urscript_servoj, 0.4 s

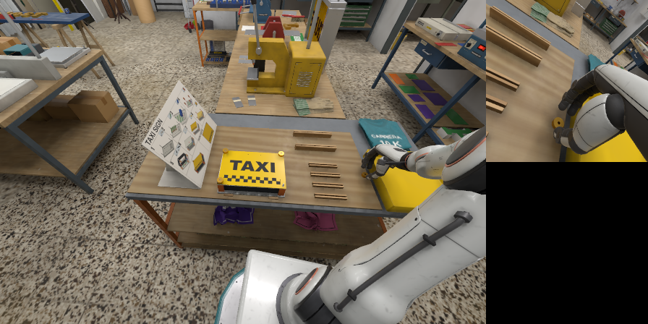R joints 38 21 112 56 32 -98, 600 -272 52, 7 3 -100, 100 -1 7, 34, tips 21 39 176, 34 94 178, 9 95 178, -14 57 94, -30 55 84. Torso joints 507. Base. Head 11 51. Camera 16 170 709, 62 13 -78, 20 -98 0
servoj([0.6561, 0.3667, 1.9545, 0.9720, 0.5571, -1.7098])
rq_move(191)
set_thumb([0.021, 0.039, 0.176])
set_index([0.034, 0.094, 0.178])
set_middle([0.009, 0.095, 0.178])
set_ring([-0.014, 0.057, 0.094])
set_little([-0.030, 0.055, 0.084])
set_torso([0.507])
set_base([0.000, 0.000, 0.0000])
set_head([0.2002, 0.8874])

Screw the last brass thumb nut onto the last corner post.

servoj([0.6566, 0.4055, 1.9637, 1.0630, 0.5351, -1.7998])
set_little([-0.031, 0.056, 0.084])
set_base([0.000, 0.000, -0.0001])
